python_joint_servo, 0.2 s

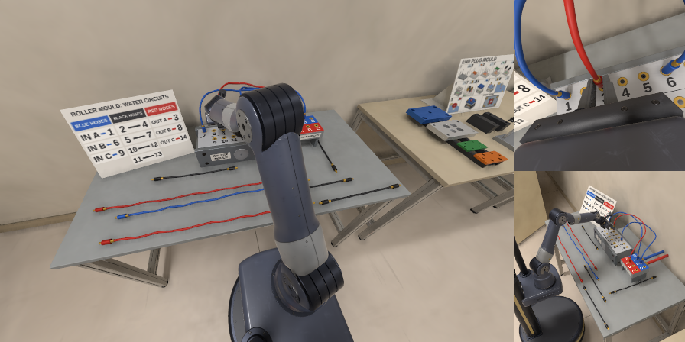R joints -18 41 69 -26 29 36, 715 163 956, 71 0 -70, 1 -100 0, 15. Torso joints 404. Base. Head -11 50. Camera 16 139 1425, 62 -13 -77, -20 -98 0
arm.servo_j([-0.315, 0.710, 1.201, -0.461, 0.509, 0.627])
arm.gripper.move(0.015)
torso.move(0.404)
base.move(0.000, 0.000, 0.000)
head.move(-0.199, 0.881)

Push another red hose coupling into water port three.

arm.servo_j([-0.316, 0.716, 1.210, -0.474, 0.495, 0.642])
arm.gripper.move(0.000)
